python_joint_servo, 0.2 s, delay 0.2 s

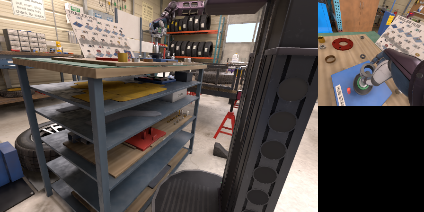R joints 82 94 -88 110 118 -51 -8, 394 -314 1016, -15 39 -91, 93 36 0, 25, tips 12 13 104, 13 65 105, 5 38 53, -9 36 47, -18 35 43. Torso joints 686. Base. Camera 86 562 891, 28 -91 -30, -95 -31 5
arm.servo_j([1.439, 1.639, -1.528, 1.928, 2.057, -0.889, -0.140])
arm.gripper.move(0.025)
arm.move_thumb(0.012, 0.013, 0.104)
arm.move_index(0.013, 0.065, 0.105)
arm.move_middle(0.005, 0.038, 0.053)
arm.move_ring(-0.009, 0.036, 0.047)
arm.move_little(-0.018, 0.035, 0.043)
torso.move(0.686)
base.move(0.000, 0.000, 0.000)

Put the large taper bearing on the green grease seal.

arm.servo_j([1.391, 1.630, -1.573, 1.911, 2.069, -0.814, -0.203])
arm.gripper.move(0.010)
arm.move_thumb(0.014, 0.030, 0.101)
arm.move_index(0.014, 0.049, 0.102)
arm.move_ring(-0.009, 0.036, 0.046)
